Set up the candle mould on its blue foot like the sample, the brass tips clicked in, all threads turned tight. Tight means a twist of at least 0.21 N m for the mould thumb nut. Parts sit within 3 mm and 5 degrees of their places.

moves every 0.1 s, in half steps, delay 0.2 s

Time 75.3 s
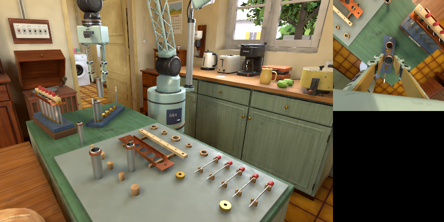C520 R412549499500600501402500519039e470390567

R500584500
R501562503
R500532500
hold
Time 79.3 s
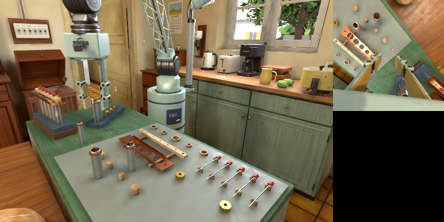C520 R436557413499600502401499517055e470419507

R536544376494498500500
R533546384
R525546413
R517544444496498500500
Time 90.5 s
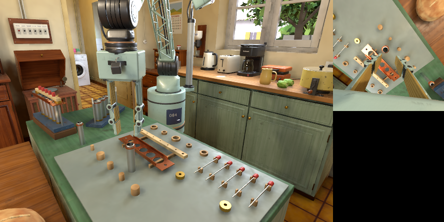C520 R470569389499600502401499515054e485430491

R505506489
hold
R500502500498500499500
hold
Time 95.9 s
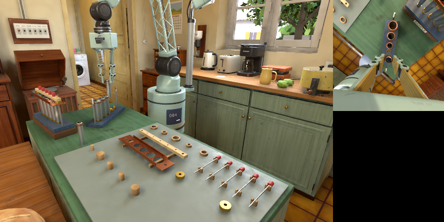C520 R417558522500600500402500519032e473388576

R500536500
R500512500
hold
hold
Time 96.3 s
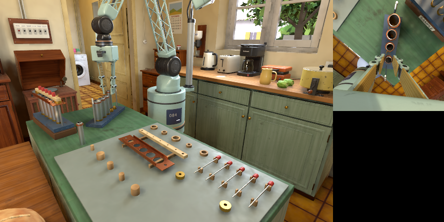C520 R417569521500600500402500519032e468390571

R500508500501500498500
R500516500
R500522500
R502520501
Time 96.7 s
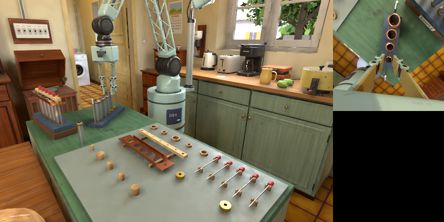C520 R417570521500600500402500519032e466390569

R500512500
hold
R500500500
hold
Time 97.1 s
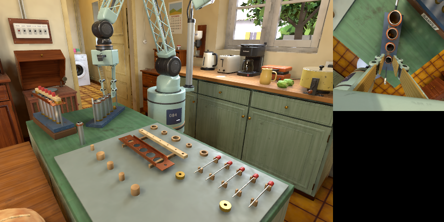C520 R417574521500600500402500519032e464391568

hold
hold
R500500500501500498515
hold
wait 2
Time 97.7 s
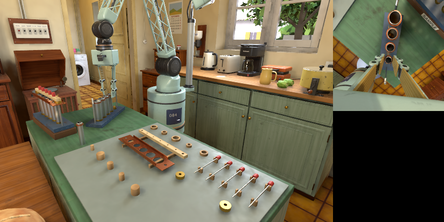C520 R417574522501600501402501519037e464391567

hold
hold
hold
hold
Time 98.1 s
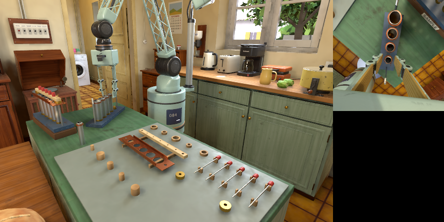C520 R417574522501600501402501519047e464392567

R500470500
R500442494500500500503
R500430470499500502503
R494442435500500500503
R493456413501498498503
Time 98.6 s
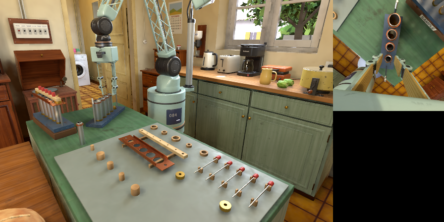C520 R417566521500600500402500519047e470389573

R491466401
R492476393
R493484391498498499500
R491492390
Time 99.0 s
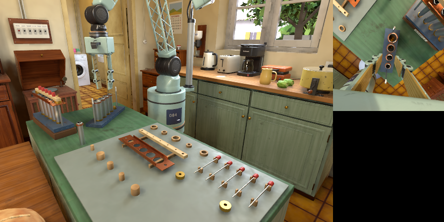C520 R415556499500600501402500519050e470391565

R490500392
R490506392496498500500
R492514393
R492522393496498500500
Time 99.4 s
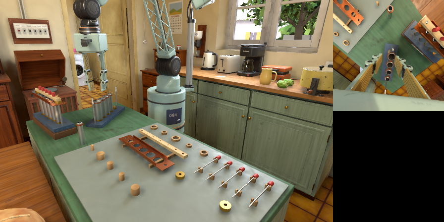C520 R414555479500600502402500518050e465396551

R492530393
R491536397496498500500
R494540400496496500500
R493548402
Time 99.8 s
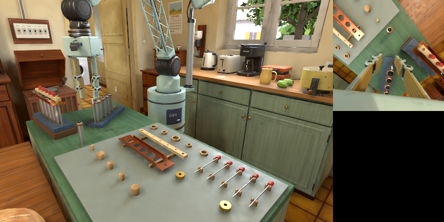C520 R412560455500600502401500516050e460405534

R492552408
R495550429
R496544453
R498526478
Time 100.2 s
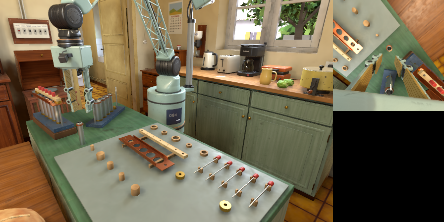C520 R410569437501600502401500515050e455416518

R499510493
hold
hold
R500516500
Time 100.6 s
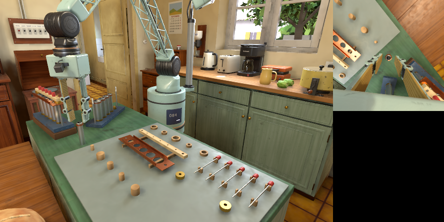C520 R410574433500600501401500515050e454418516

R500530500
R501538498
R502530501
R500518500
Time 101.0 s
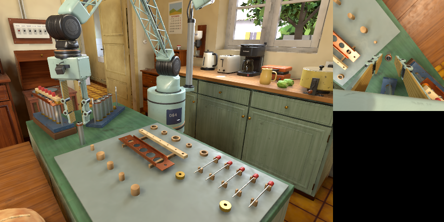C520 R410578433500600500401500515050e453420514

hold
hold
R500498500500498500469
R500500500
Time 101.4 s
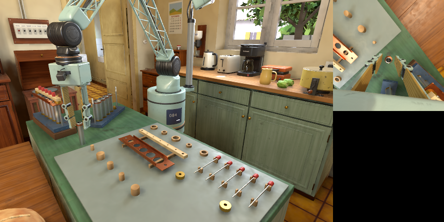C520 R410581433500600500401500515050e453420513

hold
hold
hold
hold
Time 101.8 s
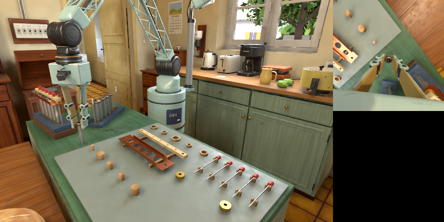C520 R410581433500600500401500514028e453420513

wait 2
R500470500
R502440505
R503414534
R506410563500502500500
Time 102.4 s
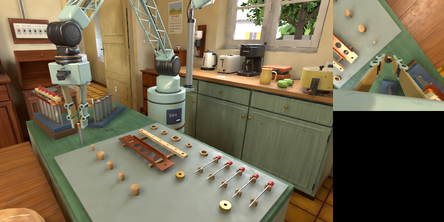C520 R410577433500600500401500514027e454418516

R508408590
R509412603
R508420612
R511422615505502498500
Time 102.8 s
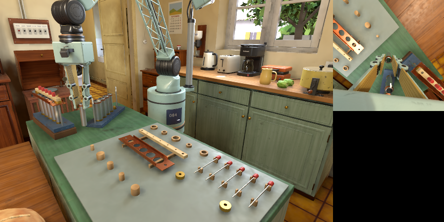C520 R411558448499600498401500515027e461404536

R509428619
R511432621
R511440626507502499500
R512446628
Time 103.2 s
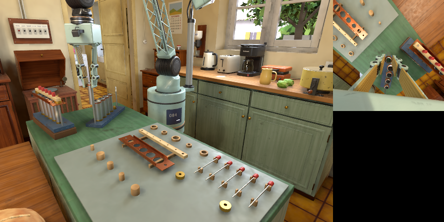C520 R414542472500600498401500516027e471392559

R511456630
R512462633505502498500
R511472635
R511482635506502500500
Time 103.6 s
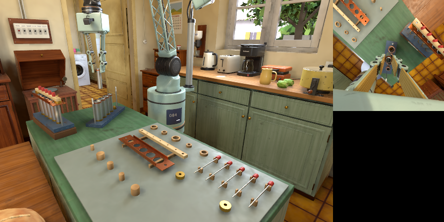C520 R416532499500600498401500517027e482385582

R509510619
R508540596508502501500
R504568564
R504582538
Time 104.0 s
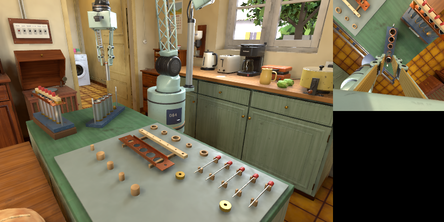C520 R419531525500600497402500518027e492383596

R499590517504500500500
R499592508
R499592502
R502590501
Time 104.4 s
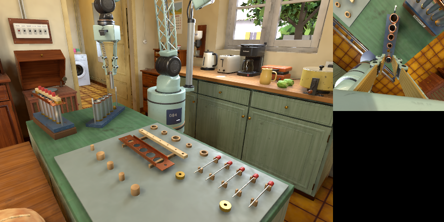C520 R419551533501600501402501519027e483385588

R502580501
R499564502
R499534502
hold
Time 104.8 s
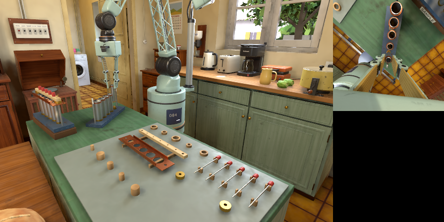C520 R419567533501600501402500519027e471388578

R502498501
hold
hold
R498506499
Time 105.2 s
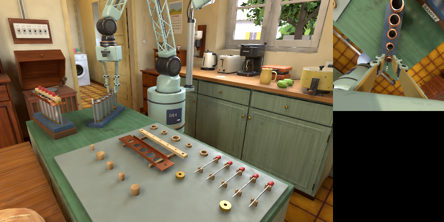C520 R419570533500600500402500519027e470388577

R499516497
R501522498
R500520500
hold
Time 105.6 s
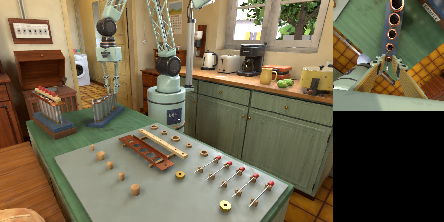C520 R419572533500600500402500519027e468389575

R500502500
hold
hold
hold
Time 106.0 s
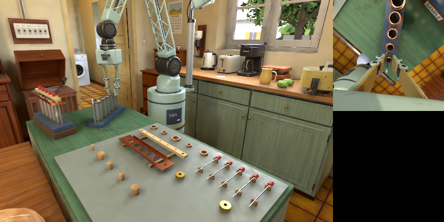C520 R419574533500600500402500519027e467389574

R500500500500500500516
hold
hold
hold
hold
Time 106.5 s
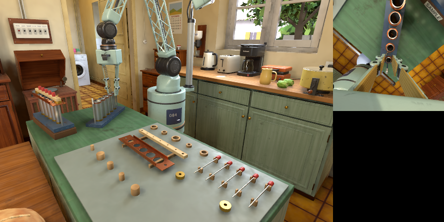C520 R419574533500600500402500519035e467389574

hold
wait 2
R500472500
R502444494500500500534
R518438466500492500500
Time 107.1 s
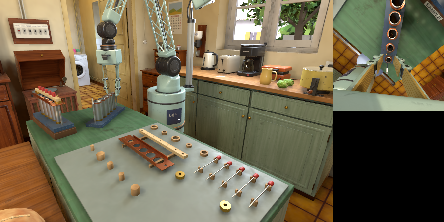C520 R419573533500600501402500519044e468389575

R533454429500484500500
R545472406501480498500
R550484400499478497500
R551494393497476497500
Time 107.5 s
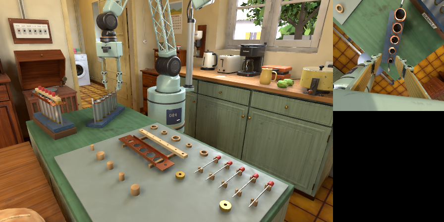C520 R424562523499600501401499512069e477387577

R554496395497476497500
R553500392497476497500
R553504392497478497500
R553510392495478496500
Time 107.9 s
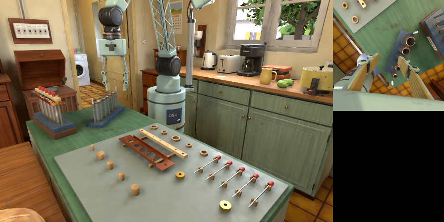C520 R434560501498600502400499495078e479389566

R552512394495476496500
R552516394495476496500
R552520394495476496500
R552524394495478496500
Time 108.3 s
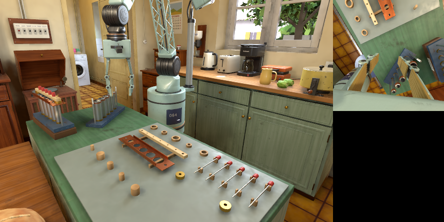C520 R445562479498600503402499478078e480393551

R552528396495478496500
R551532398494478498500
R551536398494478498500
R550538400494478498500
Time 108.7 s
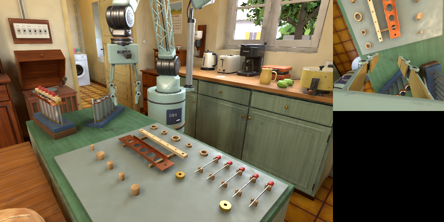C520 R456566458499600502407500463078e482400534

R550542400494478498500
R550546400494478498500
R549548401496478498500
R549550401496478498500
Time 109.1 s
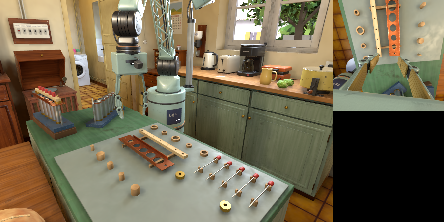C520 R466574437499600502414500449078e485410516

R547550407494480498500
R535550426494484498500
R525546450494488498500
R513530475
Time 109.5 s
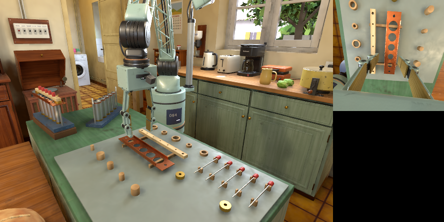C520 R476584417499600502423501437078e488421500

hold
R500502500
hold
hold
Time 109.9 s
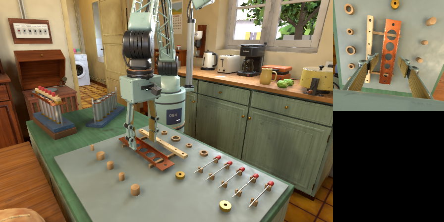C520 R478589412500600501425500434078e489424497

hold
R500514500
R502528501
R502536501
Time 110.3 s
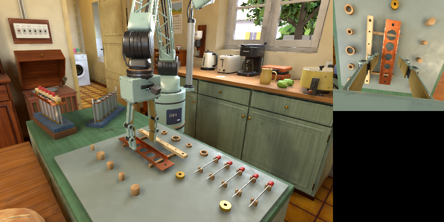C520 R478589412500600500425500434078e489424497

R500528500
R500518500
R500506500
hold
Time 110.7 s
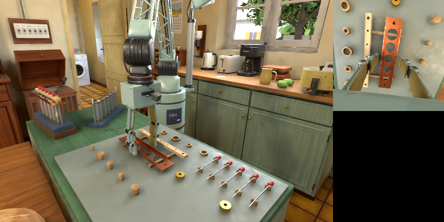C520 R478596412500600500425500434078e488427494

R500498500500500500471
R500500500
hold
hold
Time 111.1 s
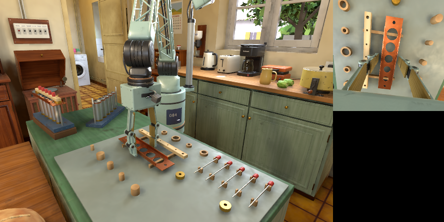C520 R478596413500600500425500434072e488427494

hold
hold
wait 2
R500482500
R497464503500502500500
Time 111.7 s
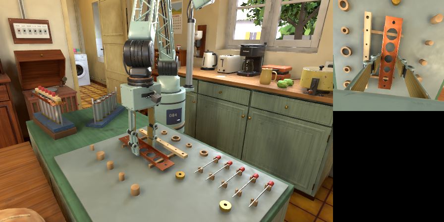C520 R478596413500600500425500434057e488427494

R482442527500508500500
R465436553500514500500
R452438573500518500500
R447448582502522501500
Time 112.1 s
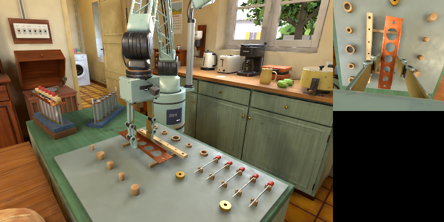C520 R475587418500600499422500438057e487420502

R444458587504524500500
R444458587504524500500
R442460588504522502500
R442462588504522502500
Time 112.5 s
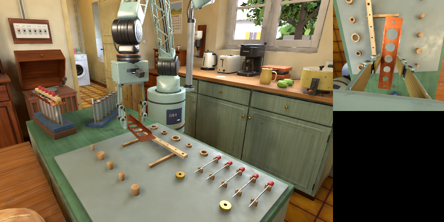C520 R463577436501600498412500452057e482409518

R442466588504524502500
R442466588506524502500
R441468590506524502500
R441470590506524502500
